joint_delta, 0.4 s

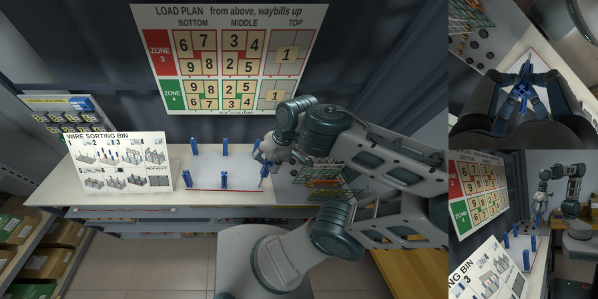R joints 66 -117 -17 116 32 72 -69, 357 3 1091, 20 -2 -98, 1 100 -2, 20, tips 0 -19 157, 20 0 157, 0 19 157, -20 0 157. Torso joints 584. Base. Camera 18 165 1552, 65 2 -76, 2 -100 0

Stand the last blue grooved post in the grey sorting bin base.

R503516499533444470540485t500513494i480498489m500482490r518498491
